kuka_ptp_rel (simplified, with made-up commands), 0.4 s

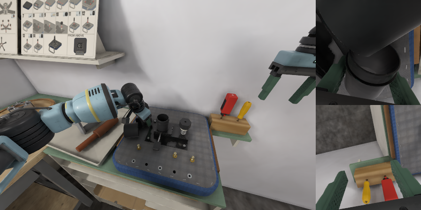R joints 157 58 -108 95 -66 107 -129, 457 -363 324, 2 1 -100, 25 97 1, 70. L joints 108 23 -84 84 -106 78 -164, 609 72 86, 29 -14 -95, 69 71 11, 62. Torso joints 437. Base. Head 0 35. Camera 185 0 486, 82 0 -57, 0 -100 0

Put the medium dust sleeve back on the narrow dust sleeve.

R: PTP_REL {A1 -2.55, A2 -1.69, A3 0.53, A4 -2.94, A5 5.24, A6 -1.84, A7 6.87}
R: GRIP(75.0)
L: PTP_REL {A1 2.30, A2 -0.92, A3 1.07, A4 -0.95, A5 1.58, A6 2.34, A7 0.59}
L: GRIP(52.1)
